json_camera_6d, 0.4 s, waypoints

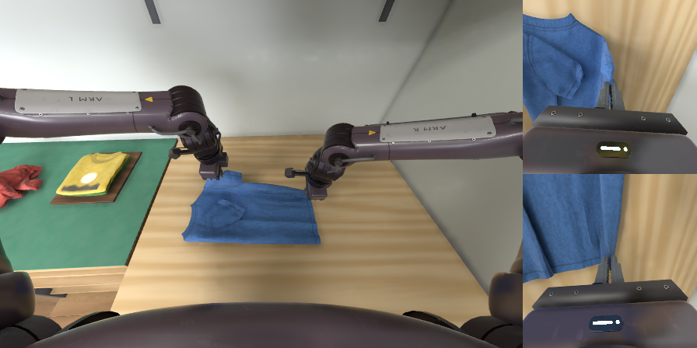R 168 61 630, 0 40 92, 1 -92 40, 4. L -144 -2 594, 0 41 91, 1 -91 41, 3. Base. Head 0 50. Camera 1369, 0 -64 -77
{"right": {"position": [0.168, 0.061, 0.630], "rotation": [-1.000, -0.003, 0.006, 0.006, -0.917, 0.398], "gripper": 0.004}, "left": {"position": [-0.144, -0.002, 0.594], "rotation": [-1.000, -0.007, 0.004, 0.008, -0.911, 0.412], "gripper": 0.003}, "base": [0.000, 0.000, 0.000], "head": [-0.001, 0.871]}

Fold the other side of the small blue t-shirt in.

{"right": {"position": [0.168, 0.072, 0.615], "rotation": [-1.000, -0.004, 0.005, 0.005, -0.959, 0.283], "gripper": 0.000}, "left": {"position": [-0.145, 0.038, 0.551], "rotation": [-1.000, -0.007, 0.005, 0.008, -0.951, 0.310], "gripper": 0.000}, "base": [0.000, 0.000, 0.000], "head": [-0.001, 0.871]}
